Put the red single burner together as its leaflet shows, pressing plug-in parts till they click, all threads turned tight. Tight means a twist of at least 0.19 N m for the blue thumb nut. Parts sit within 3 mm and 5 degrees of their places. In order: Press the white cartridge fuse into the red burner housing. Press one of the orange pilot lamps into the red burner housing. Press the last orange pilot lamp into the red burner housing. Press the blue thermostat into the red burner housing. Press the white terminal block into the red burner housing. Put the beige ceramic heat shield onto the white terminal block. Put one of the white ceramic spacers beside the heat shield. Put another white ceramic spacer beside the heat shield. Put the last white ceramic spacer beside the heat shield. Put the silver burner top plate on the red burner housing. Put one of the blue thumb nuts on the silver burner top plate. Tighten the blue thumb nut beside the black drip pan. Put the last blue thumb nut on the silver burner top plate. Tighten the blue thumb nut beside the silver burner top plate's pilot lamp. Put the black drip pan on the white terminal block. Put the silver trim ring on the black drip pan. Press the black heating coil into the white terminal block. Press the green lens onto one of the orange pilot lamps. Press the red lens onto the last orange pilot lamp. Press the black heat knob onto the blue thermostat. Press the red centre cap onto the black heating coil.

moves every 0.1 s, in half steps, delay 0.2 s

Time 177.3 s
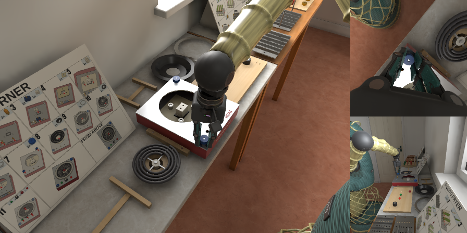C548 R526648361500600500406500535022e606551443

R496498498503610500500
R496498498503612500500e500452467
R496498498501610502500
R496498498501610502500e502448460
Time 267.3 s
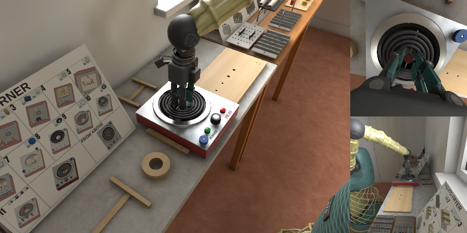C548 R511647399500600500555500584027e613536434

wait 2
R500496500
R500492500
R502490499
R500492497
hold
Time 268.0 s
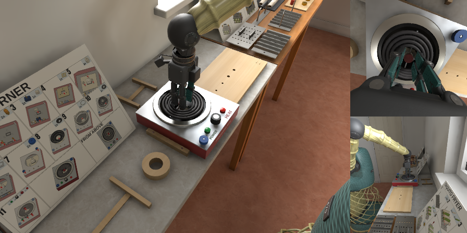C548 R511646399500600500555500584027e613536434

hold
R500500500500500500473
hold
hold
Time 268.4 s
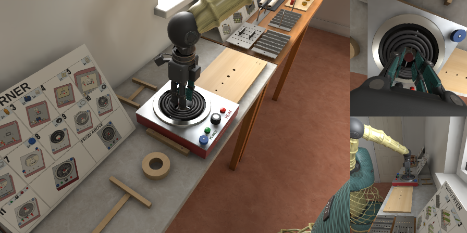C548 R511645398500600500555500584027e613535434

hold
hold
R500504500
R500510500
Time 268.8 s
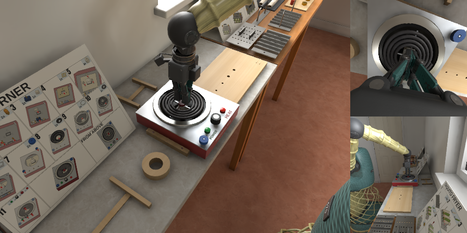C548 R511645399500600500555500584000e614535434

R500516500
R499516498
R499512498
R500512500
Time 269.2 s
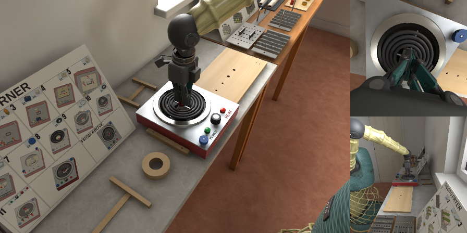C548 R511647399500600500555500584000e613536434

hold
R500510500
R500502500
R500494500e504502502
R499492498e504502502
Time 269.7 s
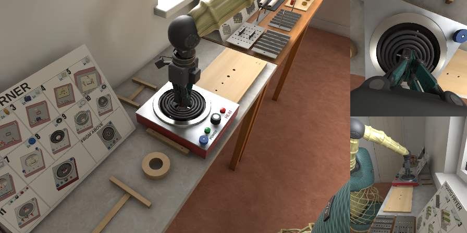C548 R511648399500600500555500584000e613536434

Re501500502
hold
R500500500
R502496499500500500510
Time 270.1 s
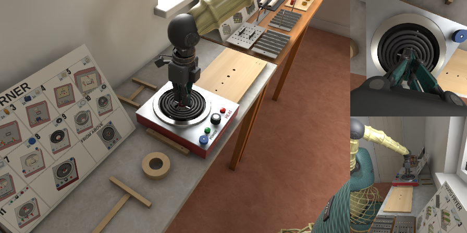C548 R511647398500600500555500584000e613536434

R502474499500500500509
R502448496500500500540
R511424489e533474490
R521412479500500500540e541470488
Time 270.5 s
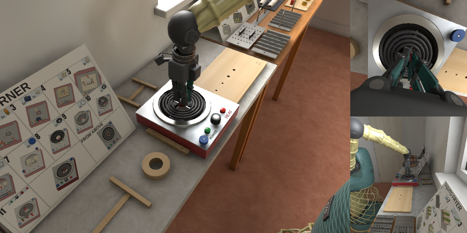C548 R511643399500600500555500584008e614535434

R534412466500500500540e548466483
R544422456502500499540e551466481
R551436451502500499530e548470483
R549450452e545474486
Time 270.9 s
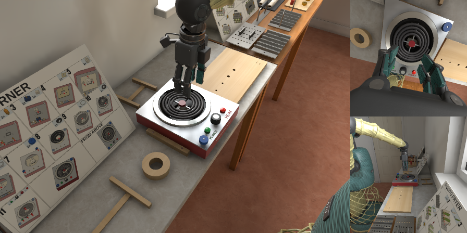C548 R516625393499600500555500584063e623528431

R538466464499500498500
R525478476
R513488485
R508492491
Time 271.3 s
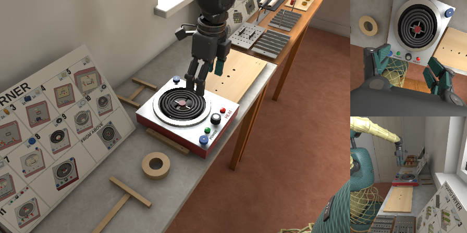C548 R525615384500600501555500584090e632523428

hold
hold
hold
hold
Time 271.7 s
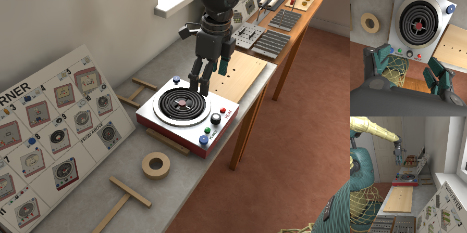C548 R527614383500600500555500584090e634522427

hold
hold
hold
hold
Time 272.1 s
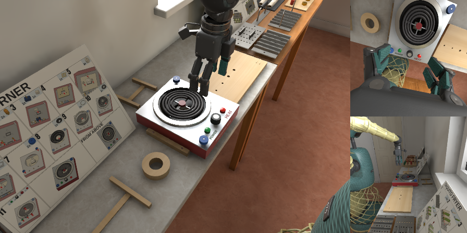C548 R527614383500600500555500584090e634522427

hold
hold
hold
hold
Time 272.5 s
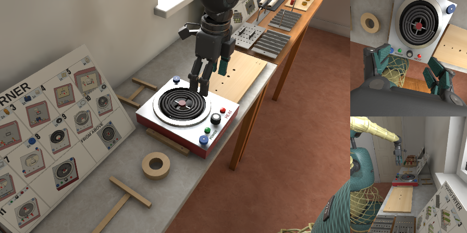C548 R527614383500600500555500584090e634522427

done
